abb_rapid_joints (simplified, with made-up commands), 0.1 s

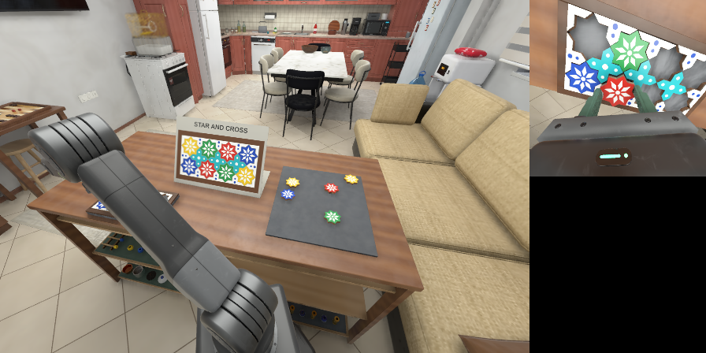R joints -46 57 52 0 71 48, 565 431 52, 0 0 -100, -4 -100 0, 58. Torso joints 342. Base. Camera -85 -16 633, 75 -16 -64, -21 -98 0
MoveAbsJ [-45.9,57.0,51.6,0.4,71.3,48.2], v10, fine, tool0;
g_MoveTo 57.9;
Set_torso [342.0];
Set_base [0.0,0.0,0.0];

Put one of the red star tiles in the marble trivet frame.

MoveAbsJ [-46.1,57.0,52.1,-0.1,70.6,48.0], v20, fine, tool0;
g_MoveTo 48.1;
Set_base [0.0,-0.1,0.0];
